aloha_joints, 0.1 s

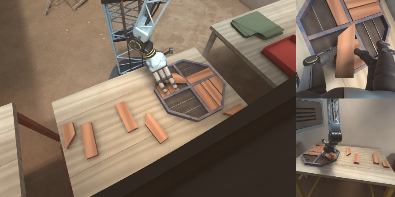R joints -13 72 -12 131 -48 -59 60, 489 133 886, 26 53 -81, 96 -22 16, 49, tips 0 -37 175, 30 98 175, 0 35 177, -30 94 177. Torso joints 788. Base. Camera 983 -105 1586, -47 12 -88, 22 97 1
[-0.218, 1.254, -0.216, 2.286, -0.836, -1.030, 1.048, 0.32, 0.000, -0.037, 0.175, 0.030, 0.098, 0.175, 0.000, 0.035, 0.177, -0.030, 0.094, 0.177, 0.788, 0.000, 0.000, 0.000]

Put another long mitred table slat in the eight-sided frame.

[-0.309, 1.242, -0.186, 2.281, -0.839, -0.998, 0.998, 0.23, 0.000, -0.011, 0.168, 0.030, 0.098, 0.175, 0.000, -0.004, 0.163, -0.030, 0.094, 0.177, 0.787, 0.000, 0.000, 0.000]
